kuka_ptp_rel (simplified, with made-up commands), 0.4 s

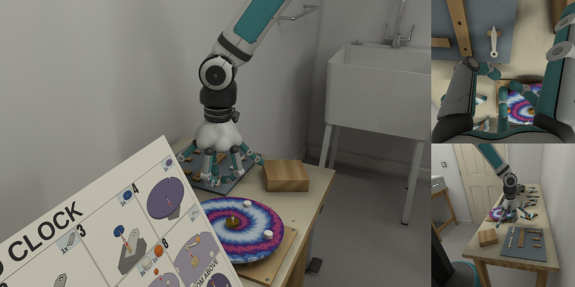R joints -22 54 92 1 34 -111, 584 217 51, -1 1 -100, -67 74 1, 24, tips 0 -20 132, 113 -37 129, 11 16 133, -12 16 133, -113 -36 129. Torso joints 835. Base. Camera 192 906 524, 45 -78 -43, -86 -50 1

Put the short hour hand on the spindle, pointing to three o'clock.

PTP_REL {A1 3.21, A2 2.69, A3 -2.35, A4 -0.83, A5 -0.41, A6 -19.66}
GRIP(23.5)
